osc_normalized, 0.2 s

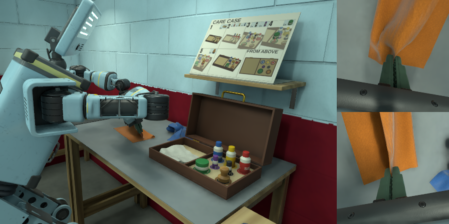R 505 -35 55, 40 19 -90, 91 0 41, 2. L 542 198 57, 5 -10 -99, -100 -1 -5, 2. Base. Camera -90 -1109 477, 57 78 -25, 81 -58 3

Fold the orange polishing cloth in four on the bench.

[-0.023, -0.003, -0.008, -0.004, -0.025, -0.002, 0.99, -0.030, 0.001, 0.000, -0.003, 0.056, 0.005, 0.99, 0.000, 0.000, 0.000]
